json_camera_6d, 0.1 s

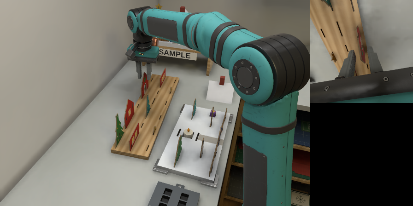R -41 -107 1111, 2 80 60, -96 -15 22, 26. Camera 1497, -1 -80 -60
{"arm": {"position": [-0.041, -0.107, 1.111], "rotation": [-0.269, 0.584, -0.766, -0.963, -0.149, 0.225], "gripper": 0.026}}

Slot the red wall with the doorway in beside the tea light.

{"arm": {"position": [-0.041, -0.107, 1.111], "rotation": [-0.269, 0.584, -0.766, -0.963, -0.149, 0.225], "gripper": 0.000}}
